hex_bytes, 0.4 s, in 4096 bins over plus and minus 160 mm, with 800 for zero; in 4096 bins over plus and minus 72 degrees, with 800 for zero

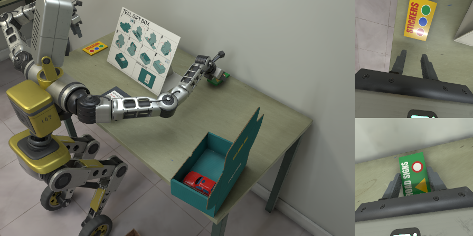R 203 1006 1299, 45 75 49, 73 1 -68, 58. L -536 902 1536, 9 99 11, 73 1 -68, 35. Base. Camera 1818, 0 71 71, 100 1 0

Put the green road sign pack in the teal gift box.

7ECA2F34F78E77A9D87E0800800800800800800AF7800800800
